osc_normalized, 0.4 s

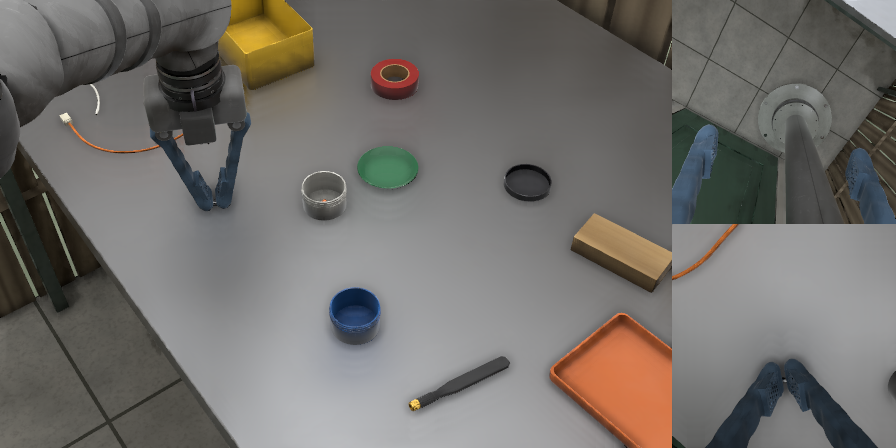R 703 -181 12, 0 0 -100, 33 -95 0, 3. L 340 1 284, 0 0 -100, -39 -92 0, 124. Camera 44 -453 713, 66 13 -74, 16 -99 -3

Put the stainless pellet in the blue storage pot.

[0.000, -0.003, 0.240, 0.000, 0.000, 0.000, 0.93, 0.000, 0.000, 0.000, 0.000, 0.000, 0.000, -1.00]
